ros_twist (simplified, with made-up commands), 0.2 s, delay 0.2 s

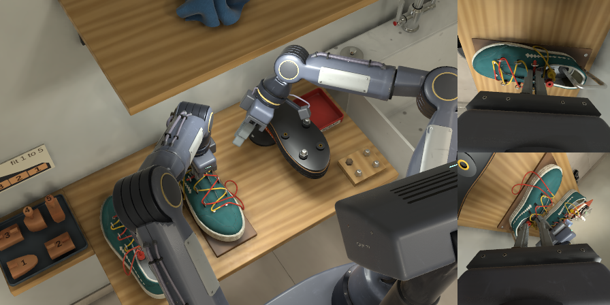R 520 -97 999, 0 57 -82, -70 59 41, 22. L 533 12 911, 0 0 -100, 100 0 0, 4. Base. Camera -103 317 2135, 45 -28 -85, -52 -86 1

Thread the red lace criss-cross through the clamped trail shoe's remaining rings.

right_twist: {linear: {x: -0.002, y: 0.001, z: 0.001}, angular: {x: 0.03, y: 0.10, z: -0.16}}
right_gripper: {position: 0.022}
left_twist: {linear: {x: 0.002, y: 0.006, z: 0.000}, angular: {x: 0.00, y: 0.00, z: 0.00}}
left_gripper: {position: 0.022}
cmd_vel: {linear: {x: 0.000, y: 0.000}, angular: {z: 0.00}}
